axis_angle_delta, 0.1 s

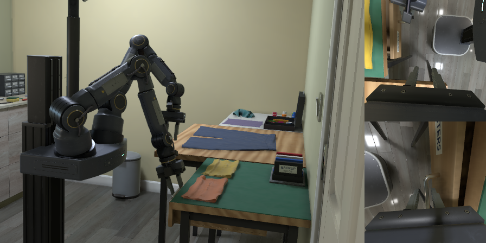R 436 35 719, 34 0 -94, 94 0 34, 31. L 336 260 895, 0 -18 -98, -100 2 0, 34. Base. Camera 869 -1672 1305, -24 96 -16, 97 25 5

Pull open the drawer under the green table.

right position: -0.1 -0.1 0.0; gripper: 0.0
left position: 0.0 0.0 0.0
